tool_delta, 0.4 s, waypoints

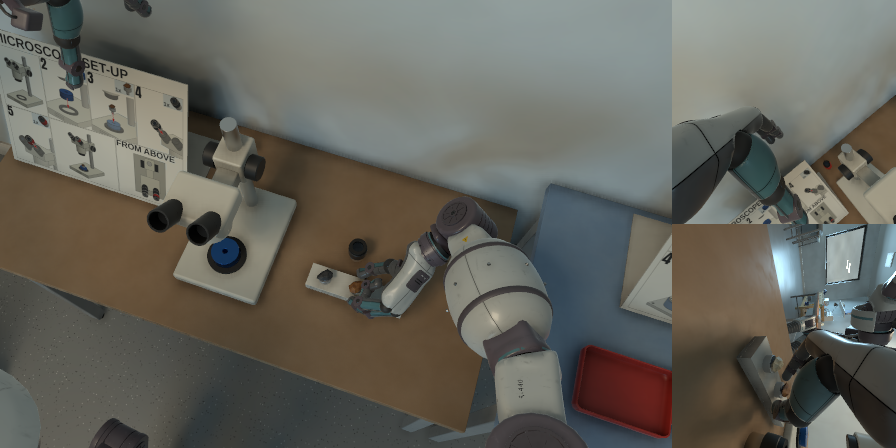R 54 1067 317, -70 67 24, -33 0 -95, 22, tips 22 28 153, 22 87 155, 8 54 92. L -309 610 532, 0 100 0, -48 0 -88, 119, tips 21 14 152, 30 -130 154, 6 -130 154. Base. Camera 1107, 1 92 39, 100 -1 0

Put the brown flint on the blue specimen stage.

R500500500500500500489t500508500i501491500m500500501 L500500501500500500500 B501499500
